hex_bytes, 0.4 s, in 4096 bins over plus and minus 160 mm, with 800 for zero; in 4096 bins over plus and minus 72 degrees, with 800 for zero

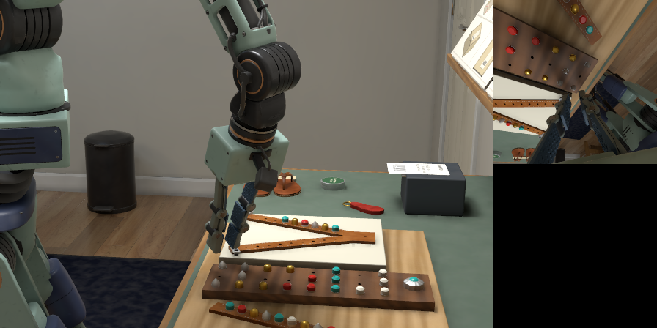R -31 417 1094, -21 93 32, -83 1 -56, 20. Base. Camera 498, 0 27 96, 100 0 0

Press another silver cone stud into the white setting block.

7ED7FB8287868F069EDAF800800800
